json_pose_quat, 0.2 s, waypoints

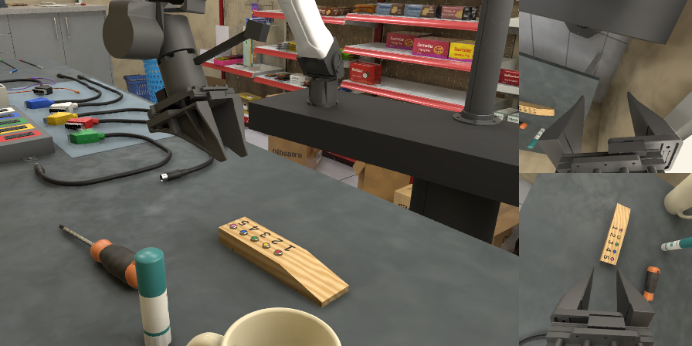R 513 -106 112, 7 47 -88, 98 14 15, 40. L 262 301 197, 8 -2 -100, -29 96 -4, 75. Camera 900 324 317, -66 -65 -38, -70 72 0
{"right": {"position": [0.513, -0.106, 0.112], "rotation": [0.129, -0.623, -0.742, -0.209], "gripper": 0.040}, "left": {"position": [0.262, 0.301, 0.197], "rotation": [0.039, -0.148, 0.988, -0.014], "gripper": 0.075}}

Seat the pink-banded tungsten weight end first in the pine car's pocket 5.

{"right": {"position": [0.493, -0.122, 0.134], "rotation": [0.089, -0.600, -0.772, -0.191]}, "left": {"position": [0.263, 0.301, 0.197], "rotation": [0.040, -0.148, 0.988, -0.014]}}
